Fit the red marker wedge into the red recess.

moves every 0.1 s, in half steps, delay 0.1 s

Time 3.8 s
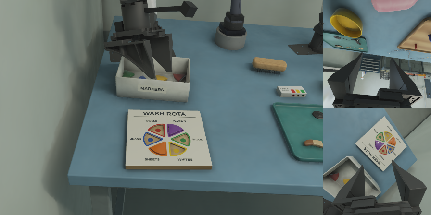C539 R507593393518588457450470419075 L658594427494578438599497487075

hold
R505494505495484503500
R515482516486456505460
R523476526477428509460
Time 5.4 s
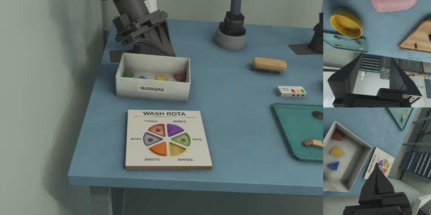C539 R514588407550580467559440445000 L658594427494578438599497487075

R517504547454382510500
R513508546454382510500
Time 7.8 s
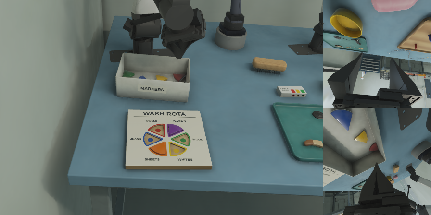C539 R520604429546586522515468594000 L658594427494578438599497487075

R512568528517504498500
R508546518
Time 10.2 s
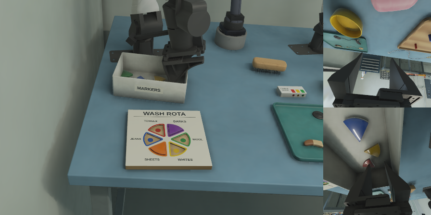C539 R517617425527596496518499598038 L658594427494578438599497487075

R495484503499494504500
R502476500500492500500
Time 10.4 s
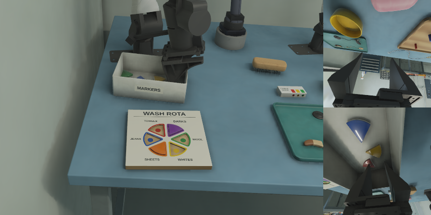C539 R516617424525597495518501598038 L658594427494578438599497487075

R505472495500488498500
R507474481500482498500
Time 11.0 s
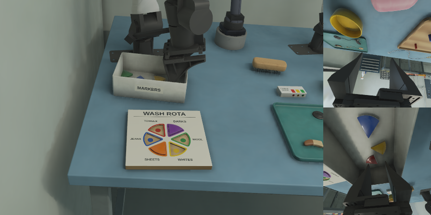C539 R516615422525597498511499599041 L658594427494578438599497487075

hold
hold
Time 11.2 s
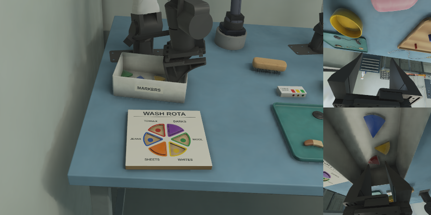C539 R516615420524597500509498600041 L658594427494578438599497487075

hold
R503494495
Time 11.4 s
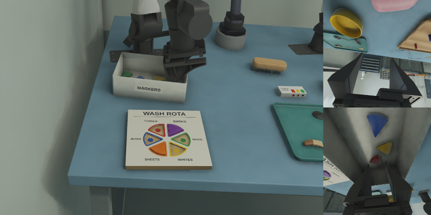C539 R516615420524597500508499600041 L658594427494578438599497487075

hold
R504496493
R503506495502494492500
R503520495501490486500
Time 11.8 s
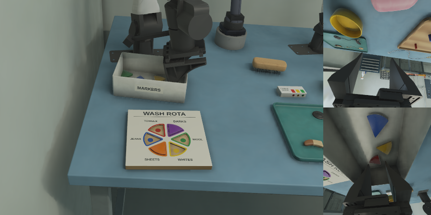C539 R516615420524597500507498600041 L658594427494578438599497487075

R503528495502488484500
R505534495
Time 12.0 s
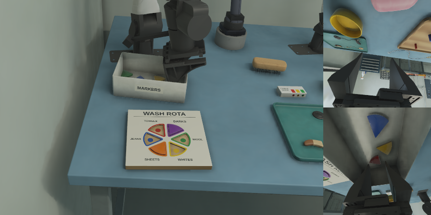C539 R516615420525597500507498600041 L658594427494578438599497487075

R506534501503490488500
R506526501
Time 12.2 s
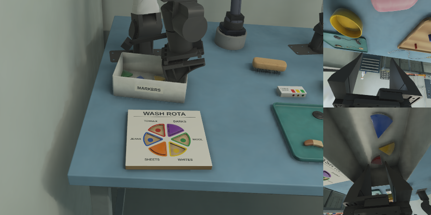C539 R515617419528596500505498600041 L658594427494578438599497487075

hold
hold
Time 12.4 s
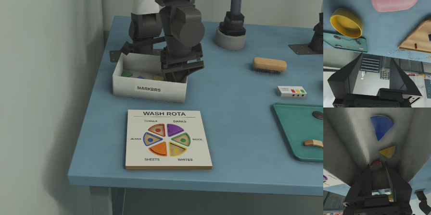C539 R515619419529596502503497600041 L658594427494578438599497487075

hold
R504510499501496496483
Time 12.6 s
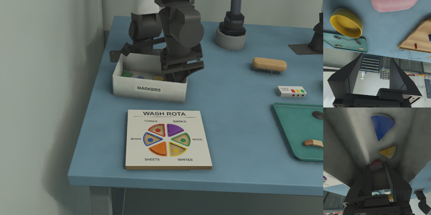C539 R516619419530595502503497600041 L658594427494578438599497487075

hold
hold
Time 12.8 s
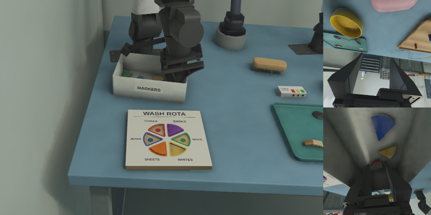C539 R516619419530595502502497600031 L658594427494578438599497487075

hold
R498492501500506500500
R488460505499520506492
R482428508495536511500
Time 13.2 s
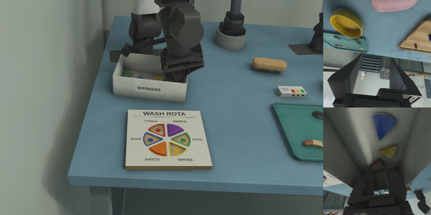C539 R516619419530595502502497600029 L658594427494578438599497487075

R480400505490550514500
R482382489482560514500
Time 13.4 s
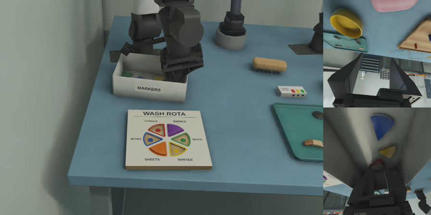C539 R515618420529596502505497600029 L658594427494578438599497487075

R487386476477566511500
R487412462478568507500
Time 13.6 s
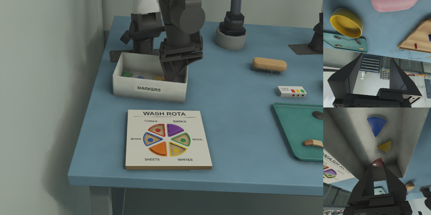C539 R515610418527596494515502599029 L658594427494578438599497487075

R486440445480570505500
R487462427481572502500
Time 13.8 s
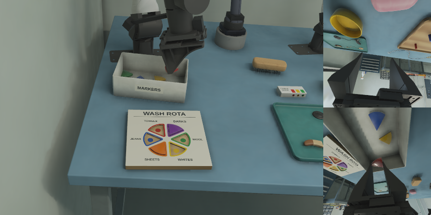C539 R515603416525596486527507596029 L658594427494578438599497487075

R488474413480572499500
R489484403480574497500
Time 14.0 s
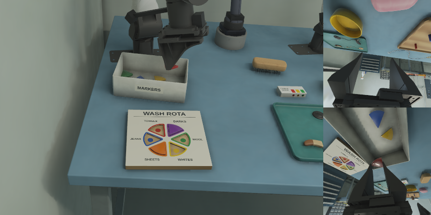C539 R514600414522596480539511591029 L658594427494578438599497487075

R488488398481576495500
R487488400483576496500
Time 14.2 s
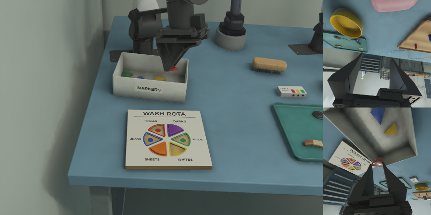C539 R513600410518595475551513585029 L658594427494578438599497487075

R488490405489574495500
R486492414495574497500
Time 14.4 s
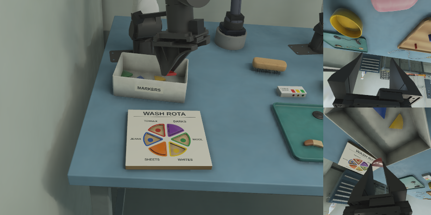C539 R512600405514595471563514576029 L658594427494578438599497487075

R485496426504572499500
R484500439512570501500
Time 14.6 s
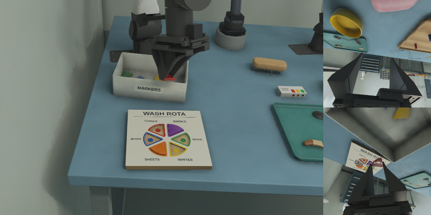C539 R511600399510594468574515566029 L658594427494578438599497487075

R485502445518570502500
R484506449522570503500
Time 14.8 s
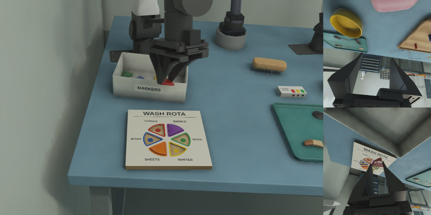C539 R510600395506595468582513556029 L658594427494578438599497487075

R483512451524572504500
R482520446521572505500
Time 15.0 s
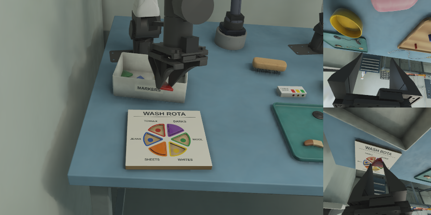C539 R509600391502596471589512545029 L658594427494578438599497487075

R482532440518570509500
R485548443515562508500
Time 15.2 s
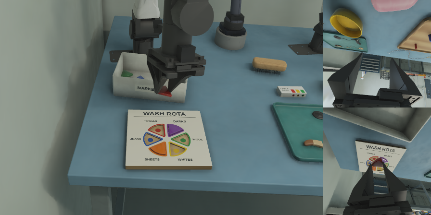C539 R509601387498597476594510533029 L658594427494578438599497487075

R491564453514548503500
R495568468510534500500
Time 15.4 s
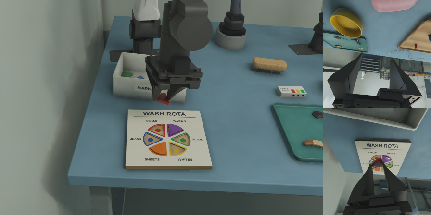C539 R508604383494598480597510521029 L658594427494578438599497487075

R498562483509522498500
R499544485503514497500
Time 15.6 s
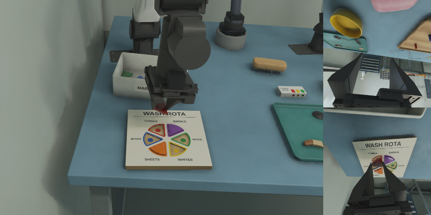C539 R507608381492599485599510512029 L658594427494578438599497487075

R501530486
hold
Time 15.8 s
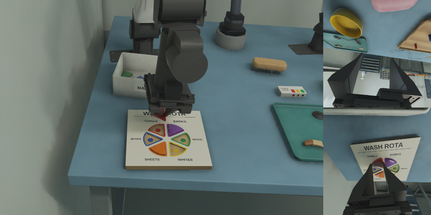C539 R507611380491599487599510509029 L658594427494578438599497487075

hold
hold
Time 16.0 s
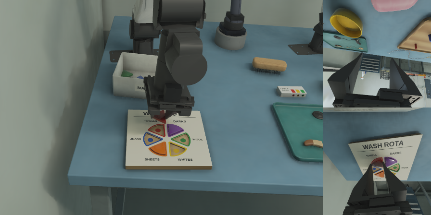C539 R507612379492599486599510508029 L658594427494578438599497487075

hold
hold
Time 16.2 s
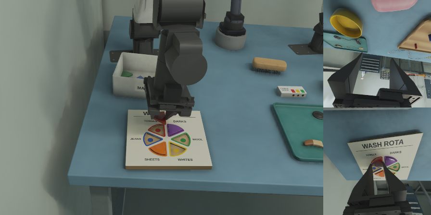C539 R508612379492599485599509508029 L658594427494578438599497487075

R498524493499504498500
R496530485495506497500
R494536484493506496500
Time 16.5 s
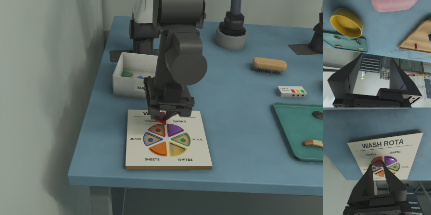C539 R508612378492599485599509508029 L658594427494578438599497487075

R490540489495508497500
hold
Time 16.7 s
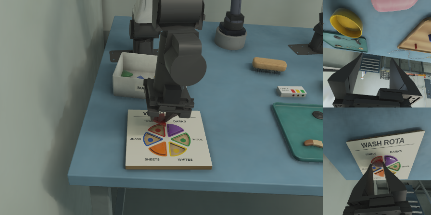C539 R507613378492598483599509507029 L658594427494578438599497487075

hold
hold
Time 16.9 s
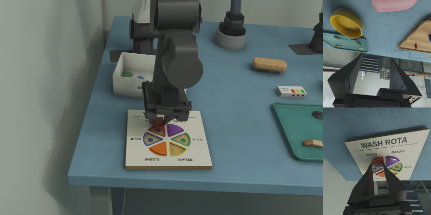C539 R507615377492598482599509506029 L658594427494578438599497487075

hold
hold
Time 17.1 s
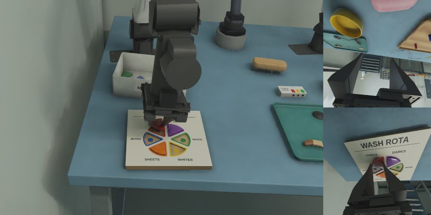C539 R506615377492598481599509506029 L658594427494578438599497487075

hold
R500522502503506495500
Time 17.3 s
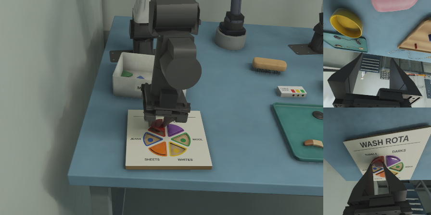C539 R506615376492598480599509505029 L658594427494578438599497487075

R500524500504506491500
R500526498
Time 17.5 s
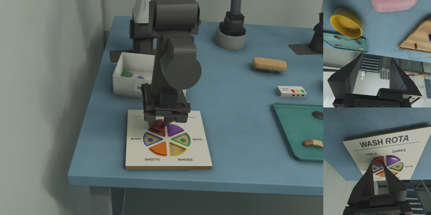C539 R507615376493598480599509505029 L658594427494578438599497487075

R500528498504506491500
R503526497502506492500
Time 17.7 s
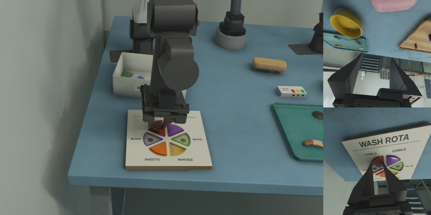C539 R506616376494598480600507504029 L658594427494578438599497487075

R505522497
R505520497
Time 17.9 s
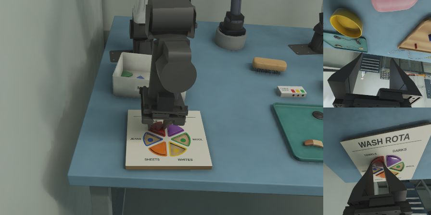C539 R506617375495598480600506504029 L658594427494578438599497487075

R504522499501504494500
R502522500
